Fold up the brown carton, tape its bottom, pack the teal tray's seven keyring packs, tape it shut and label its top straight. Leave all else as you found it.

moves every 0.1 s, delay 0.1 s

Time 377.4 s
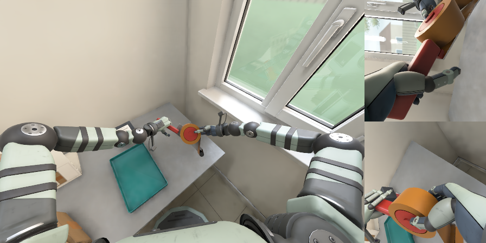C550 R520633346402507483494575566045t512513605i518569605m503573605r489574602e610578288 L483632359511572569416544468009t575485583i518450607m505475573r493480572e409565288 E493549

Lt505498494i500501499m500503488r500501492
Lt495510505i500507497m500503487r500501491
Lt480502516i500509497m500503487r501502490
Lt479487515i499510495r501502490
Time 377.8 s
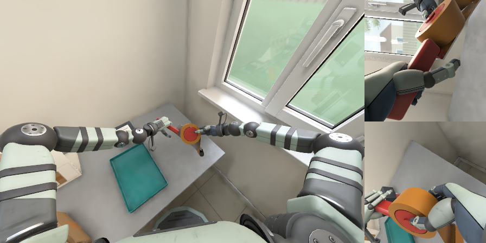C550 R520633346402507483494575566045t512513604i518569606m503574605r489574602e610578288 L483632359512571569416544468009t577487581i518454605m504477570r493480568e408566288 E493549

Lt477470510i499510495
Lt478466499i499510494m501502488
Lt480465489i499510493
Lt484470483i499507494
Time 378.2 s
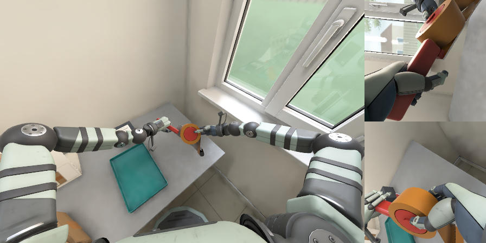C550 R520633346402506483493575566045t513513604i518569606m503574605r489574602e610578288 L483632359512571569416545469000t547458594i517467599m505478569r493481567e408566288 E493549

Rt504541483i499473493m501484497r501492500 Lt487475479i499503497
Lt486475475i500501499r501501491
Li500501500
Lt489477477m500502488r501501490
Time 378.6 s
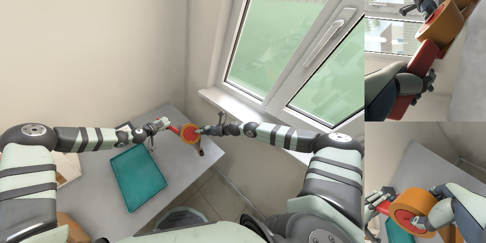C550 R520633346402506483493575566045t513513604i518569606m504574605r490574602e610578288 L483633359512571569416544469000t538447588i517468597m505477569r493481567e408566288 E493549

hold
L499500499500499501500
Rt503532490i499479496m500488498r500494500
Rt501512498i500493499m500496499r500498500
Rt500499500i500501500m500501500r500501500
hold
Rt500499500
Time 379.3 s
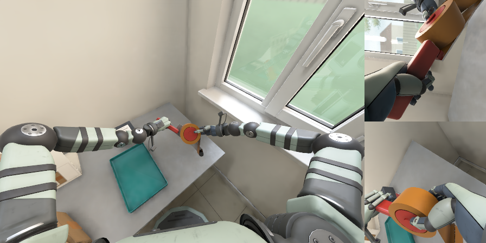C550 R520633346402507483494575566049t512512604i518572605m504576605r490577602e610578288 L483633359512572568416544468000t533446587i517466598m504477569r493480567e408566288 E493549

R500499498t500499500i500499500m500499500r501500500
Rt500497500i500501500m500501500r500502500
Rt500493500i500505500m500505500r500505500
Rt501489500i500509500m500509500r500509500
Rt501488500i500512499m500512499r500511500
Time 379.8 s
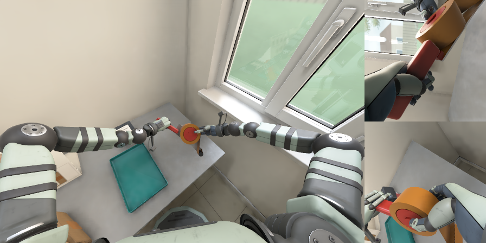C550 R520633346402506483494575566056t512509604i518576605m504580606r489581602e610578288 L483633359511572569416544468000t533447587i517466598m504477569r493480567e409566288 E493549

Rt500488500i500513498m500511499
Rt500491499i500511496m500504499 L500497499
R500499498501500499500m500499500r500500501
Rr500499500
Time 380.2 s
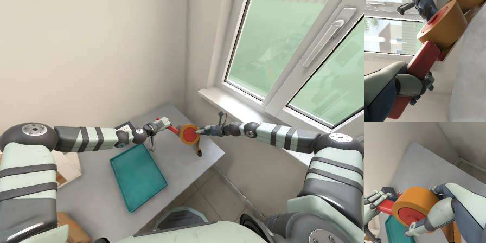C550 R520633346402506483494575566080t512495605i517592603m504593605r489592602e610578288 L482633359510572569416543468000t532447588i517466598m504477569r493480567e409566288 E493549

Rt500499500i501502499r500498500
Ri501501499r500499500
R499499499i501501499m500499500
Ri500500499m500498500r500499500
Rm500498500r500498500
Ri500500499m500497500r500497500
hold
R510498498 Lt502484486i500502499m501502493r501501493
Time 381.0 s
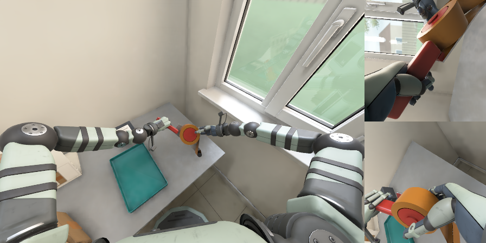C550 R520633346402507483494574567080t512492604i518590604m504588605r490588602e610578288 L482633359510571569416543468000t531447587i517466598m504477569r493480567e409565288 E493549

R528495499i501501499r500499500
R539491492 Lt501484486
R536487480i500501499
R528484470501499500500i500501500 L500496497t497484487r501502493
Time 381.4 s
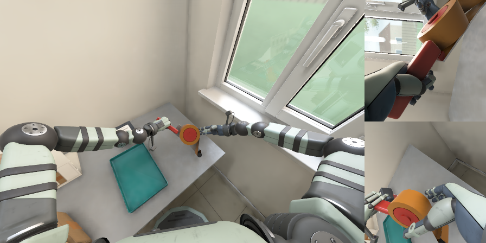C550 R532631344402507483494574567080t512493604i518587605m504587605r490586602e617576278 L482633359510572569415543468000t536449587i517465599m504477569r493480567e409565288 E493549

R521483467504498498500i500501500 L499494498t500490492i499502499m500501493r501501495
R515482472509495495500i499500500 L499490499
R511483483515492492500i500499500 L499484499
R509483492520489490500 L499480499499500498500t502489491
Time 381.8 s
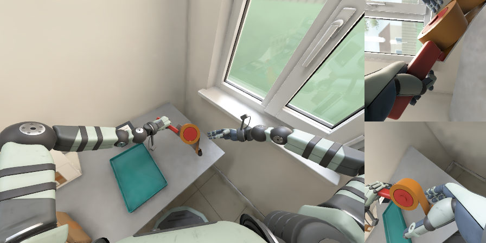C550 R540624333403512481495570572080t512493604i518587605m504587605r490586602e623575266 L482631359510571569415543468000t537449587i516466599m504478569r493480567e409564288 E493549

R508484497523487488500 L499477499499500497500
R507484499524487488500 L499476498t503489491
R506484499524487488500i500503499 L499476498t502489491
R506484498525487487500 L499476498
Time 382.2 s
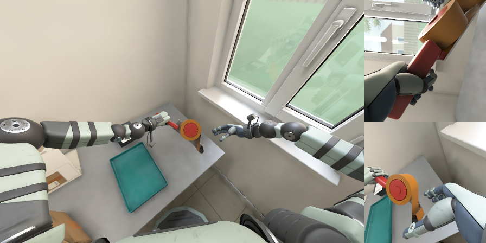C550 R545619331411536472490544589079t513493604i518583606m504587605r490586602e625575261 L482622359511571569416544468000t540448586i516466598m504478568r494480567e407558286 E493549

R506484498525487487500 L500476498499500498500e498488494
R506484498525487488500 L500476498e498489494
R506484497525487488500 L499476499e498489494
R506484498525487487500 L498476499e500488494
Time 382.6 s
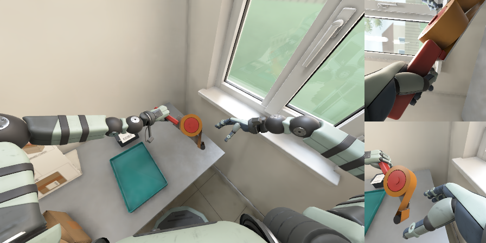C550 R548613331426562475477512597080t513493604i518583606m504587605r490586602e626574258 L483613359511572569416544468000t542448586i516466598m504478568r494481566e407552283 E493549

R506485497524487487500 L499476498e499488493
R506485497524487488500 L499476498e499489493
R506485497525487488500 L499476498e500489494
R506486496525487487500 L499477498e501489494
